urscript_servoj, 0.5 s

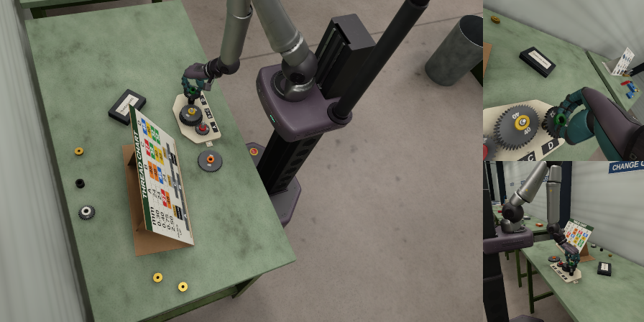R joints 33 40 -1 140 12 -37 1, 335 -198 101, 0 0 -100, 69 -72 0, 18, tips 15 28 124, 24 61 125, 5 61 125, -10 43 56, -22 42 51. Torso joints 825. Base. Camera 723 669 1335, -32 -37 -87, -91 37 18
servoj([0.5745, 0.6966, -0.0221, 2.4473, 0.2020, -0.6435, 0.0192])
rq_move(207)
set_thumb([0.015, 0.028, 0.124])
set_index([0.024, 0.061, 0.125])
set_middle([0.005, 0.061, 0.125])
set_ring([-0.010, 0.043, 0.056])
set_little([-0.022, 0.042, 0.051])
set_torso([0.825])
set_base([0.000, 0.000, 0.0000])

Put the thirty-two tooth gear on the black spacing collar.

servoj([0.5872, 0.8254, -0.0120, 2.4137, 0.1672, -0.7394, 0.0365])
rq_move(245)
set_thumb([0.016, 0.055, 0.115])
set_index([0.022, 0.050, 0.120])
set_middle([0.006, 0.046, 0.118])
set_little([-0.021, 0.042, 0.051])
set_base([0.000, 0.000, -0.0001])
